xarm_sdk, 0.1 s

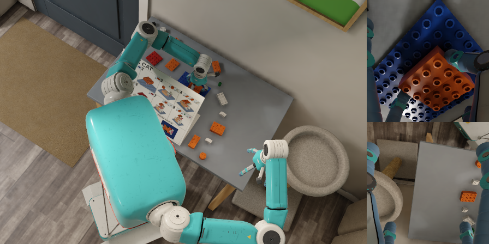R 442 -193 313, 0 0 -100, 0 100 0, 126, tips 0 -73 123, 72 0 123, 0 72 123, -72 0 123. L 463 338 25, 1 0 -100, 51 -86 1, 57, tips 0 33 122, 78 0 121, 0 -37 122, -83 0 119. Base. Camera -139 -404 1732, 25 32 -92, 91 -40 11
right.set_servo_cartesian([441.5, -193.2, 312.5, 179.9, 0.0, -180.0])
right.set_gripper_position(850)
right.move_thumb(0.0, -72.6, 123.2)
right.move_index(72.4, 0.0, 123.3)
right.move_middle(0.0, 72.4, 123.3)
right.move_ring(-72.4, 0.0, 123.3)
left.set_servo_cartesian([462.9, 338.4, 24.8, 179.7, -0.4, 30.7])
left.set_gripper_position(381)
left.move_thumb(0.0, 33.1, 121.8)
left.move_index(77.8, 0.0, 121.2)
left.move_middle(0.0, -36.9, 122.4)
left.move_ring(-83.2, 0.0, 118.7)
base.move(0.0, 0.0, 0.0)

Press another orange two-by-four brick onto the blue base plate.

right.set_servo_cartesian([443.1, -192.5, 311.7, 180.0, -0.1, -180.0])
right.move_thumb(0.0, -72.5, 123.2)
right.move_index(72.3, 0.0, 123.3)
right.move_middle(0.0, 72.3, 123.3)
right.move_ring(-72.3, 0.0, 123.3)
left.set_servo_cartesian([461.3, 338.1, 9.8, 179.7, 0.0, 30.6])
left.set_gripper_position(282)
left.move_thumb(0.0, 3.0, 107.5)
left.move_index(77.5, 0.0, 121.4)
left.move_middle(0.0, 8.2, 97.9)
left.move_ring(-85.2, 0.0, 117.1)
